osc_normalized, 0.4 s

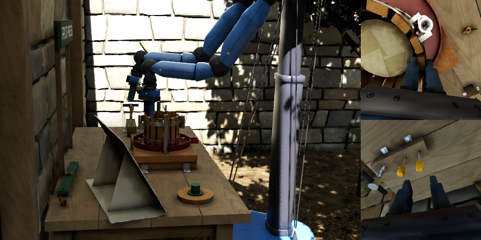R 651 -287 214, 23 -3 -97, 17 99 1, 36. L 563 73 193, 0 0 -100, 74 -68 1, 15. Base. Camera 625 2206 642, -10 -97 -21, -100 9 2

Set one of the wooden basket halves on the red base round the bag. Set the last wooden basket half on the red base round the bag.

[0.000, 0.000, 0.000, 0.000, 0.000, 0.000, 0.24, 0.001, 0.006, -0.006, -0.006, -0.012, 0.001, -0.16, 0.000, 0.000, 0.000]
